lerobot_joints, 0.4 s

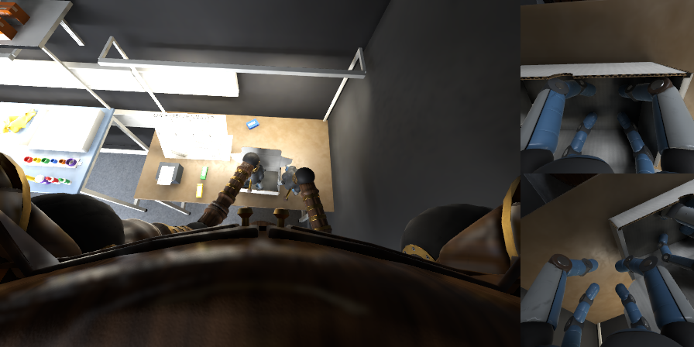R joints -12 -21 -1 109 0 -71 -5, 442 -154 112, 29 7 -96, 91 31 29, 54, tips 0 -37 179, 34 0 178, 0 37 178, -35 0 178. L joints -21 -1 -5 80 0 -78 -25, 467 54 18, 0 0 -100, -63 77 0, 63, tips 0 41 176, 42 1 176, 0 -42 176, -41 0 176. Torso joints 693. Base. Head 2 69. Camera 86 0 1112, 36 1 -93, 3 -100 0
{"right_j1.pos": -11.9, "right_j2.pos": -21.1, "right_j3.pos": -1.2, "right_j4.pos": 108.9, "right_j5.pos": -0.5, "right_j6.pos": -70.6, "right_j7.pos": -5.4, "right_grip.pos": 28, "right_thumb_x.pos": 0.0, "right_thumb_y.pos": -36.6, "right_thumb_z.pos": 178.6, "right_index_x.pos": 33.6, "right_index_y.pos": 0.1, "right_index_z.pos": 178.3, "right_middle_x.pos": -0.2, "right_middle_y.pos": 36.9, "right_middle_z.pos": 178.3, "right_ring_x.pos": -35.4, "right_ring_y.pos": -0.2, "right_ring_z.pos": 178.5, "left_j1.pos": -21.1, "left_j2.pos": -1.1, "left_j3.pos": -4.5, "left_j4.pos": 79.7, "left_j5.pos": -0.2, "left_j6.pos": -78.5, "left_j7.pos": -25.0, "left_grip.pos": 32, "left_thumb_x.pos": 0.0, "left_thumb_y.pos": 41.2, "left_thumb_z.pos": 175.9, "left_index_x.pos": 42.0, "left_index_y.pos": 0.6, "left_index_z.pos": 175.9, "left_middle_x.pos": 0.1, "left_middle_y.pos": -41.7, "left_middle_z.pos": 176.0, "left_ring_x.pos": -41.5, "left_ring_y.pos": 0.5, "left_ring_z.pos": 176.1, "t1.pos": 693.0, "forward.pos": 0.0, "left.pos": 0.0, "turn_left.pos": 0.0, "pan.pos": 1.6, "tilt.pos": 68.7}

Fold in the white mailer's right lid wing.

{"right_j1.pos": -5.7, "right_j2.pos": -10.1, "right_j3.pos": 9.8, "right_j4.pos": 99.1, "right_j5.pos": 13.4, "right_j6.pos": -84.4, "right_j7.pos": -14.4, "right_grip.pos": 20, "right_thumb_x.pos": 0.0, "right_thumb_y.pos": -28.9, "right_thumb_z.pos": 178.8, "right_index_x.pos": 27.2, "right_index_y.pos": 0.1, "right_index_z.pos": 178.9, "right_middle_x.pos": -0.2, "right_middle_y.pos": 28.5, "right_middle_z.pos": 178.5, "right_ring_x.pos": -28.4, "right_ring_y.pos": -0.2, "right_ring_z.pos": 179.0, "left_j1.pos": -21.0, "left_j2.pos": -1.3, "left_j3.pos": -4.3, "left_j4.pos": 78.3, "left_j5.pos": 0.1, "left_j6.pos": -76.9, "left_j7.pos": -25.6, "left_grip.pos": 40, "left_thumb_x.pos": 0.0, "left_thumb_y.pos": 48.2, "left_thumb_z.pos": 178.2, "left_index_x.pos": 48.1, "left_index_y.pos": -0.3, "left_index_z.pos": 178.5, "left_middle_x.pos": -0.3, "left_middle_y.pos": -47.9, "left_middle_z.pos": 178.4, "left_ring_x.pos": -48.1, "left_ring_y.pos": -0.1, "left_ring_z.pos": 178.6, "t1.pos": 692.0, "forward.pos": 0.0, "left.pos": 0.0, "turn_left.pos": 0.0, "pan.pos": 1.5, "tilt.pos": 68.6}
